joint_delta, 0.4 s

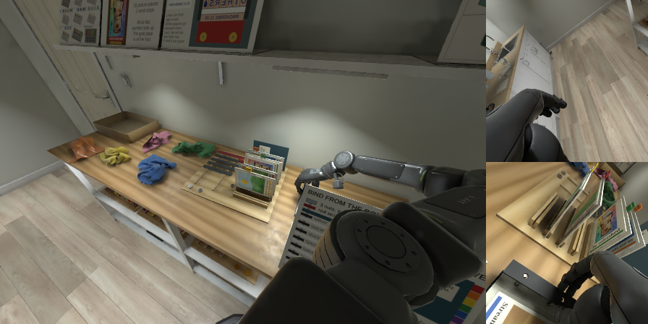R joints 90 118 -114 98 120 -41 -60, 214 -586 66, 0 -2 -100, 94 33 -1, 17, tips 15 29 124, 23 62 126, 6 62 126, -10 43 56, -22 42 51. L joints 98 94 -59 141 84 -106 70, 275 380 344, 0 0 -100, -87 -50 0, 96, tips 15 12 123, 21 -106 124, 4 -106 125, -13 -107 122, -28 -104 102. Torso joints 373. Base. Head -43 39. Camera 51 -60 618, 57 -53 -62, -68 -73 0

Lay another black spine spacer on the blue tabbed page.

R503497491497503505495485t501511497i499493498m500494498r500500500l500500500 B500500500 E501500
